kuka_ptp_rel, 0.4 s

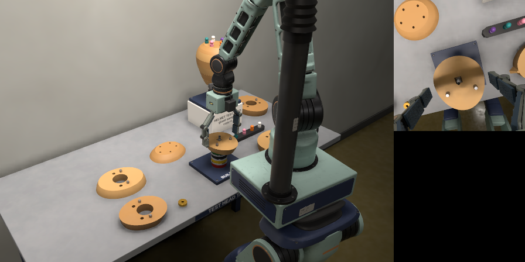R joints 16 13 25 140 -11 27 10, 335 44 129, 2 1 -100, 15 -99 0, 127. Torso joints 341. Base. Camera -661 691 851, 76 -42 -50, -49 -87 -1

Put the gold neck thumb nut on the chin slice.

PTP_REL {A1 -2.70, A2 -7.49, A3 5.81, A4 1.09, A5 6.47, A6 5.93, A7 -3.08}
GRIP(115.0)
